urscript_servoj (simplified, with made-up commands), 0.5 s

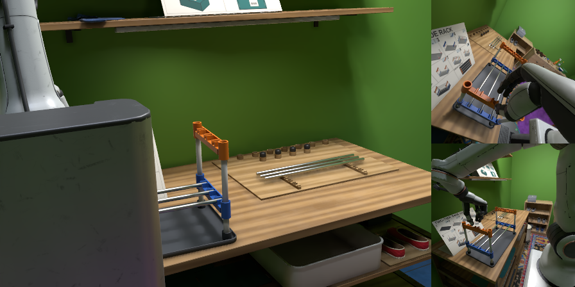R joints -15 5 107 -67 99 88, 527 -22 315, 3 -2 -100, -6 -100 2, 29, tips 21 41 176, 34 91 178, 9 92 178, -14 56 92, -30 56 84. Torso joints 544. Base. Camera -595 11 602, 88 -38 -29, -40 -91 -4
servoj([-0.2580, 0.0786, 1.8746, -1.1738, 1.7294, 1.5400])
rq_move(200)
set_thumb([0.021, 0.041, 0.176])
set_index([0.034, 0.091, 0.178])
set_middle([0.009, 0.092, 0.178])
set_ring([-0.014, 0.056, 0.092])
set_little([-0.030, 0.056, 0.084])
set_torso([0.544])
set_base([0.000, 0.000, 0.0000])

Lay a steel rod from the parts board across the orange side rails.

servoj([-0.2578, 0.0780, 1.8619, -1.1809, 1.7471, 1.5227])
set_thumb([0.021, 0.042, 0.177])
set_index([0.034, 0.092, 0.178])
set_ring([-0.014, 0.056, 0.093])
set_base([0.000, 0.000, 0.0001])
